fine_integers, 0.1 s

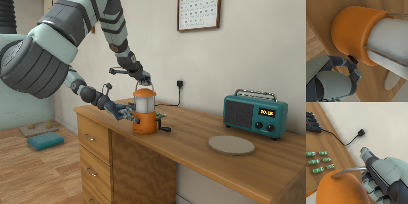R 556 48 945, 25 9 -96, 90 34 27, 0, tips 45 84 65, 20 40 49, 4 40 51, -10 38 48. L 471 13 878, 45 -88 17, -30 3 95, 0, tips 28 -66 79, 21 -93 102, 5 -34 53, -8 -32 50. Camera -53 -723 1114, 64 74 -22, 76 -65 0
55639,4796,94460,16939,24334,3287,0,4502,8432,6540,1965,3965,4905,392,4008,5118,-1031,3824,4830,47065,1256,87780,14157,1565,6072,0,2752,-6591,7935,2058,-9255,10177,482,-3390,5343,-833,-3151,4957

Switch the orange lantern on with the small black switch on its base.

55500,4754,93195,17004,24473,3120,0,4496,8432,6550,1961,4064,4785,393,4060,5003,-1034,3868,4710,48035,1572,87978,14143,1546,6188,0,2751,-6635,7928,2384,-9307,10158,480,-3392,5333,-831,-3153,4947
